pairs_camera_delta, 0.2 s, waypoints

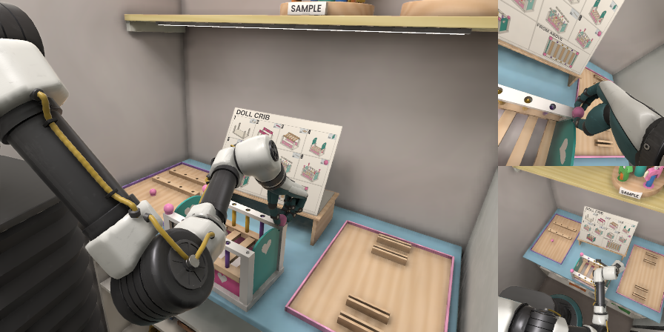R 81 128 774, -4 92 40, 77 -23 60, 17, tips 12 31 124, 24 62 125, 6 64 125, -10 43 56, -22 41 51. Base. Camera 601, 3 -92 -40

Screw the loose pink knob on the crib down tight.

position x=+0 y=-1 z=+0 rotation rx=+0.1 ry=+3.0 rz=+1.1 grip=-15 thumb thumb_x=+9 thumb_y=+26 thumb_z=-10 index index_x=-3 index_y=-14 index_z=-5 middle middle_x=+0 middle_y=-15 middle_z=-6 ring ring_x=+0 ring_y=+0 ring_z=+0 little little_x=+0 little_y=+0 little_z=+0 | base forward=+0 left=+0 turn_left=+0.0
